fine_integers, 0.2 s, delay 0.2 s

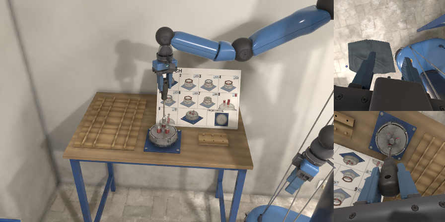R 712 -222 295, 0 0 -100, 89 45 0, 31. L 286 215 144, 34 0 -94, -45 -88 -17, 50. Base. Camera 748 906 920, -3 -83 -56, -100 4 1
71177,-22183,29490,16445,26739,-21,3105,28633,21501,14386,-29162,7525,-5125,4966,0,0,0

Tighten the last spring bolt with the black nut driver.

71178,-22277,29035,16461,26721,-16,2167,28609,21518,14377,-29161,7525,-5130,4966,-4,-15,-1
